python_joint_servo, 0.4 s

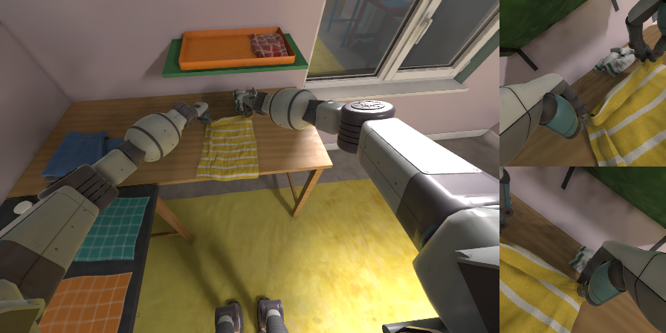R joints 78 19 -96 50 34 -25 60, 964 -81 61, 26 5 -96, 95 17 27, 0, tips 21 53 151, 28 70 154, 6 67 153. L joints 61 26 -61 61 27 -34 37, 928 150 59, 26 -5 -96, -95 16 -27, 0, tips 24 -54 151, 30 -74 155, 6 -68 153. Torso joints 558. Base. Head -6 54. Camera 114 -7 748, 58 -6 -81, -10 -100 0
right.servo_j([1.360, 0.328, -1.672, 0.878, 0.590, -0.440, 1.055])
right.gripper.move(0.000)
right.move_thumb(0.021, 0.053, 0.151)
right.move_index(0.028, 0.070, 0.154)
right.move_middle(0.006, 0.067, 0.153)
left.servo_j([1.061, 0.446, -1.073, 1.071, 0.469, -0.594, 0.650])
left.gripper.move(0.000)
left.move_thumb(0.024, -0.054, 0.151)
left.move_index(0.030, -0.074, 0.155)
left.move_middle(0.006, -0.068, 0.153)
torso.move(0.558)
base.move(0.000, 0.000, 0.000)
head.move(-0.099, 0.951)

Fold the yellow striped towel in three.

right.servo_j([1.358, 0.249, -1.677, 0.706, 0.628, -0.340, 1.000])
right.move_thumb(0.025, 0.075, 0.141)
right.move_index(0.029, 0.052, 0.147)
right.move_middle(0.007, 0.060, 0.150)
left.servo_j([1.094, 0.392, -1.077, 0.943, 0.465, -0.505, 0.633])
left.move_thumb(0.025, -0.076, 0.141)
left.move_index(0.029, -0.053, 0.147)
left.move_middle(0.006, -0.062, 0.150)
head.move(-0.097, 0.951)
